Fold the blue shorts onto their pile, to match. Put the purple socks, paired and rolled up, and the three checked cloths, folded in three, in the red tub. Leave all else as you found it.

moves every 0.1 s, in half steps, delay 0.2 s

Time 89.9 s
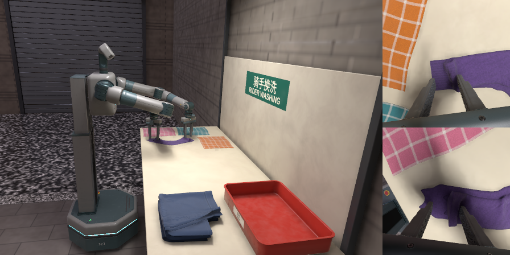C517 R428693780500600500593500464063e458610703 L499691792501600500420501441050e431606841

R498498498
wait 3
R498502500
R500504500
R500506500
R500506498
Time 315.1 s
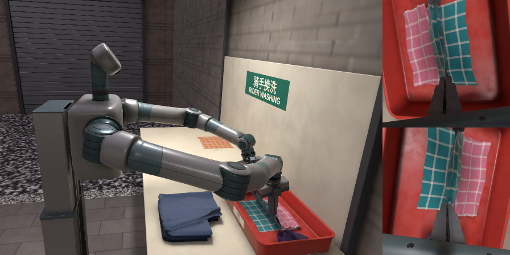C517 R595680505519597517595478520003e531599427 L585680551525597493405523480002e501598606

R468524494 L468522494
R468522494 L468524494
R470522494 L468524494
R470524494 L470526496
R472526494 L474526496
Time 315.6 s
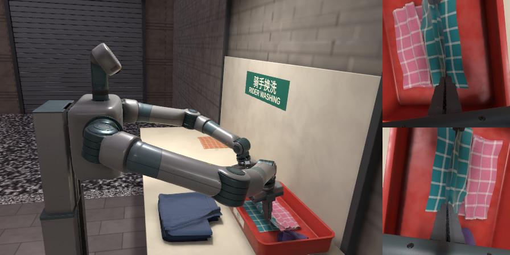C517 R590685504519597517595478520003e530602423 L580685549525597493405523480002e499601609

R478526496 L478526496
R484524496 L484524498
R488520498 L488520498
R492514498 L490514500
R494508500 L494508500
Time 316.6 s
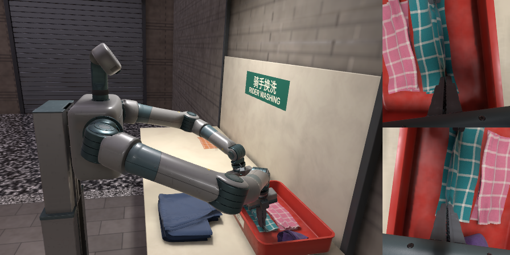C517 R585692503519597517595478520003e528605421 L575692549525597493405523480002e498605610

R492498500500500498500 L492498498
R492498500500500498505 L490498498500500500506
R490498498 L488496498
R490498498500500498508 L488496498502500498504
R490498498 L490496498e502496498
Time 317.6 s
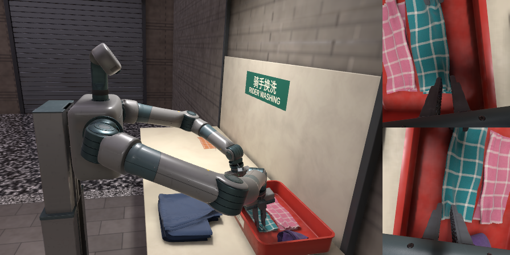C517 R583692502521597516595476520019e528605419 L573692548525597493405524480019e498604611

R496498500500500500503
hold
R498498500500500500500
L498498500
R498498502
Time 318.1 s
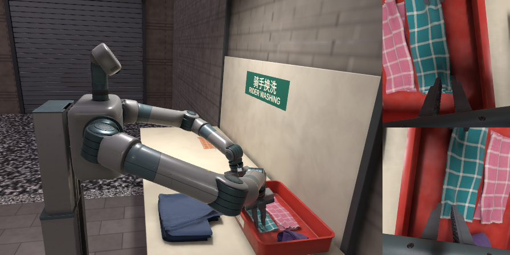C517 R583692502521596516595476520022e528605419 L573692548525597493405524480022e498604611

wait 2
R488490498 L488490498
R478480496 L480480496498500498500
R476462496 L476464498
R480446498502500502503 L480448498498500500503
R488434498500500506500 L488434498498500504500
R494428498500500508503 L494428500498500508503
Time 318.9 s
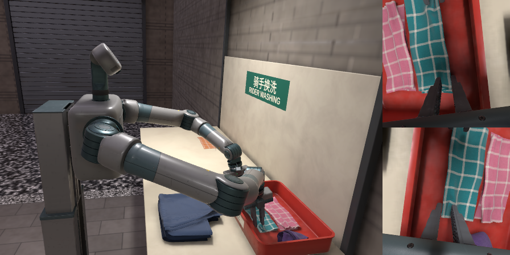C517 R580689502521596516595476520023e527603417 L571689547526596493405524480024e497601614

R500426500498500508500 L500426502498502508500
R504426500498500508504 L504424504498500510504
R508424502498500510500 L506426504498500510500
R510424502498500510504 L510424504498500510504
R516426504498500510500 L514426506498500510500
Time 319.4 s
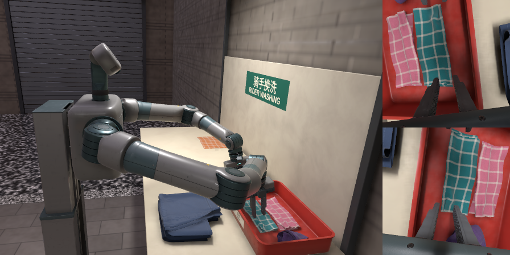C517 R580674501516597516596481520032e529596416 L571674548521597491404519480032e498594614

R518428504498500508503 L518428506498500508503
R520434504498500508500 L518434506498500508500
R520442504498500508500 L518442506498500506500
R516454504 L514454506498500506500
R510466502498500504500 L510466506
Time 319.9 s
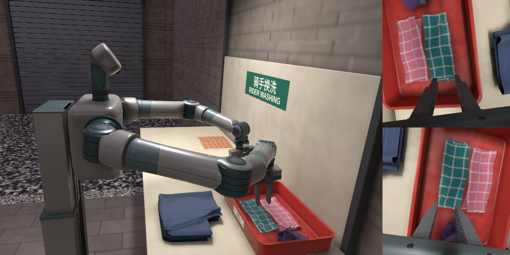C517 R584662502510598515597487520039e531589421 L574662549515598490403513479039e500587612

R506478502
L502488502
hold
hold
hold
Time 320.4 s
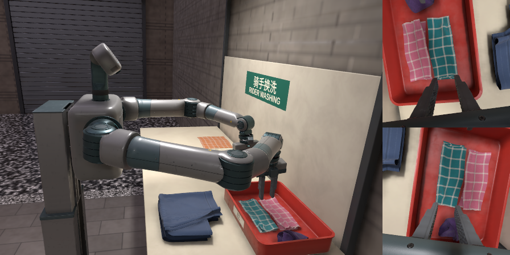C517 R586656502508599514597490520039e531587423 L576656549513599489403511479039e501585610

hold
B500503500
B500508500
B500515500
B500521500
B500527500
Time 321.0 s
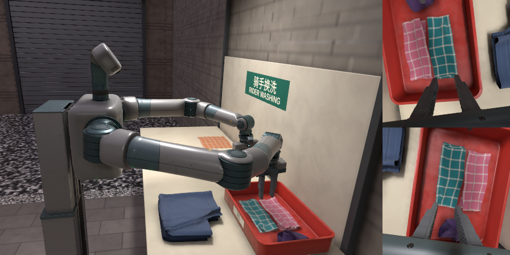C517 R585657505508599514597490520039e531587426 L575656552513599490403511480039e500584613

B500533500
B500538499
B500543499
B500548499
B500553500
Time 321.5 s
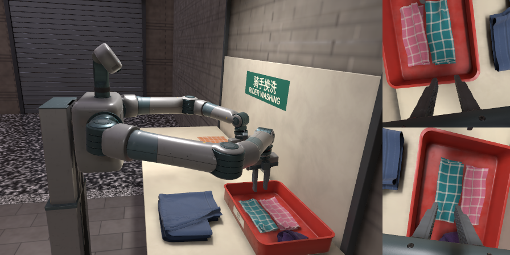C517 R582656522508599514597489520039e527587443 L572656569513599490403511480039e497585631

B500557500
B500560500
B500564499
B500567499
B500570499
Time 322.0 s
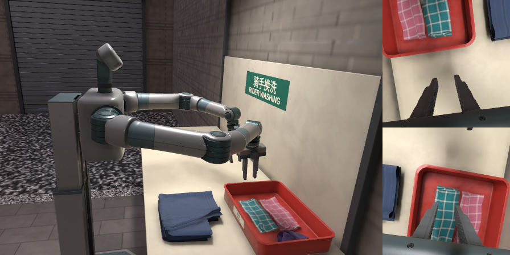C517 R575656552508599514597490520039e521587473 L566656599513599490403511480039e490585661

B500572500
B500574500
B500575499
B500576499
B500576499
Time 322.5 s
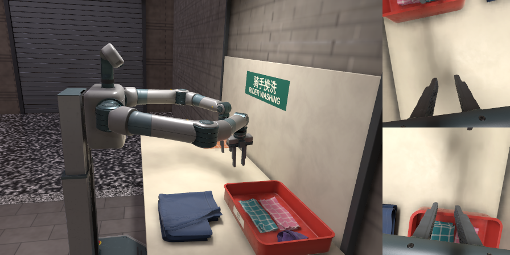C517 R568656589508599514598490519039e513587510 L558656637513599490403511480039e483585698

B500575500
B500574499
B500573499
B500572499
B500569500
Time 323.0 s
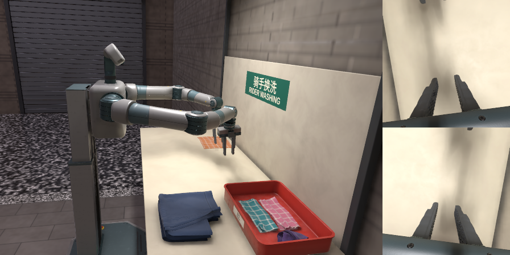C517 R560656628508599514598490519039e504587549 L550656675513599489403511480039e475585737

B500566500
B499563500
B499560499
B500555499
B500551499
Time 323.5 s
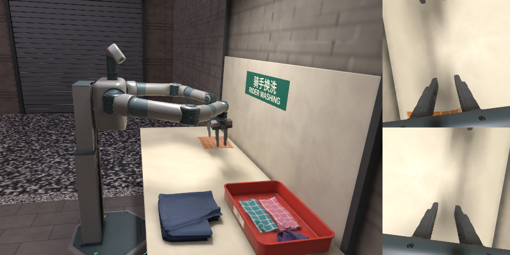C517 R552656665508599514598489519039e497587583 L542656712513599489402511481039e469585771

B500546500
B500541500
B500536500
B500531500
B500525500
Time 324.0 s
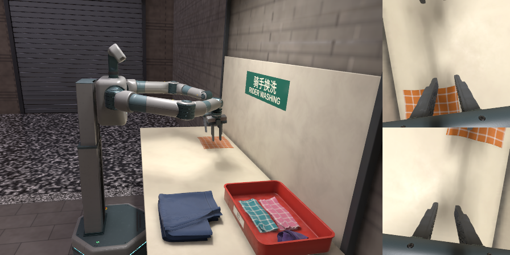C517 R548656686508599514598490519039e493587606 L538656734513599489402511481039e464585794

B500518500
B500512499
B500506499
B501505502
B503512509
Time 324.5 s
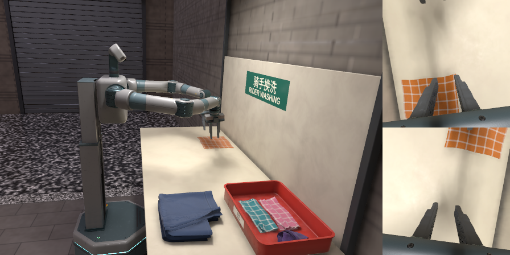C517 R546656693508599514598489519039e491587614 L537656741513599489402511481039e463585802

B505524518
B507537527
B509548535
B511556540
B512562544
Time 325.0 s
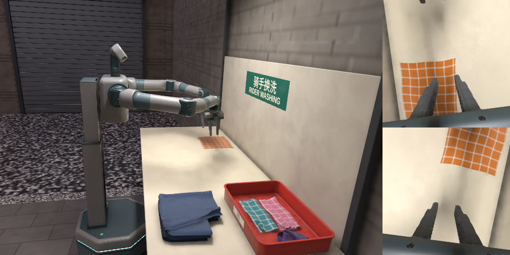C517 R546657728506599515596490528039e497587640 L532657774514599491405511472039e454585825

B512564547
B511565547
B511562546
R496496498 B510558543
B509551539
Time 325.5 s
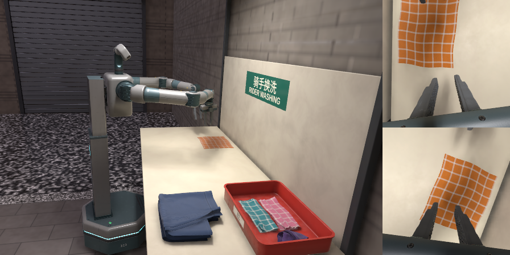C517 R537657787504599515590490542039e502587697 L517657830515599493410511458039e430584873

B508543532
B507532524
B504520515
hold
hold
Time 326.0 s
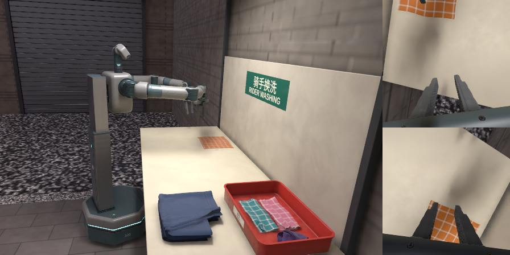C517 R526656828503599515585490551039e501586733 L501657869516599494415511448039e410584900

hold
hold
hold
L496500506500500500500
hold
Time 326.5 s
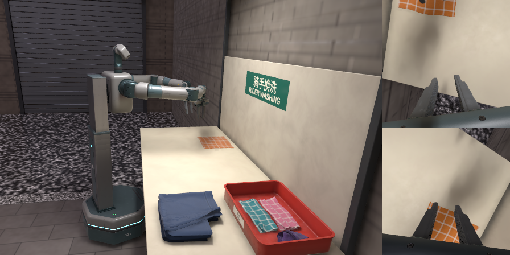C517 R526656826503599516585490551039e501587733 L501656867516599494415511448039e410585900

hold
hold
hold
hold
hold
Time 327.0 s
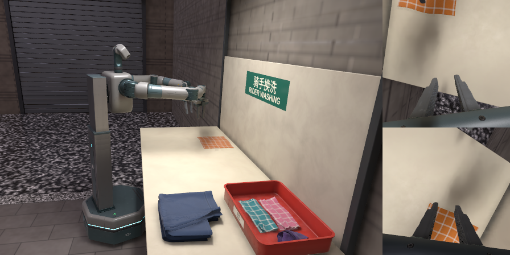C517 R526656826503599516585489551039e501587733 L501656867516599495415511449039e410584900

R508498492498494500500 L500498488498494500500
R522498484496488500503 L504498474494488500503
R542498472492480500500 L510498452490480498500
R556498465488472498500 L515498436488474498500
R564498459486468498500 L519498426486468498500
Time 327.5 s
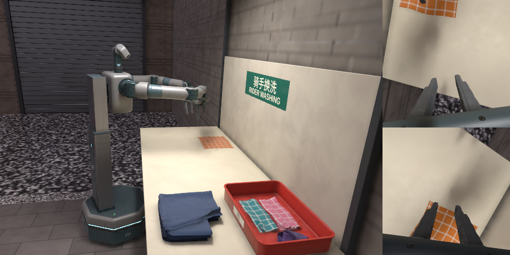C517 R530656824502599514582491557042e501586733 L502656863516598493419509442042e411585899

R566496457484466498500 L521498422484466498500
R566496457484466498500 L521498420484466498500
R564496459484466498500 L521498418484466496503
R562496461486464496503 L523498418484466496500
R562498463488464494500 L523498418486466494500
